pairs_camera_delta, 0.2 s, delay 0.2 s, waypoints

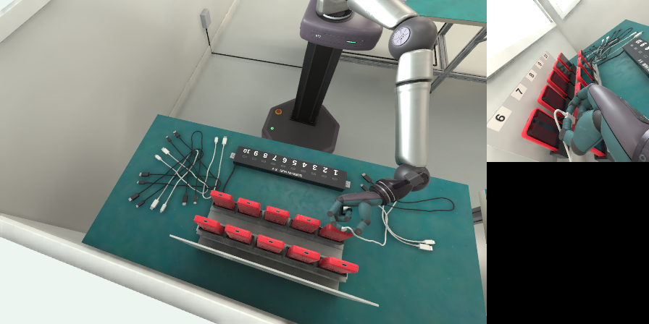R 251 182 570, -41 90 -17, -88 -34 32, 0, tips 18 35 105, 19 56 108, 7 45 63, -10 43 56, -22 41 51. Base. Camera 754, -6 -45 -89

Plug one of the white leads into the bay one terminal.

position x=+0 y=+1 z=+1 grip=+13 thumb thumb_x=-1 thumb_y=-9 thumb_z=+2 index index_x=-2 index_y=+12 index_z=+0 middle middle_x=+0 middle_y=-2 middle_z=+10 ring ring_x=+0 ring_y=-2 ring_z=+6 little little_x=+1 little_y=-2 little_z=+8
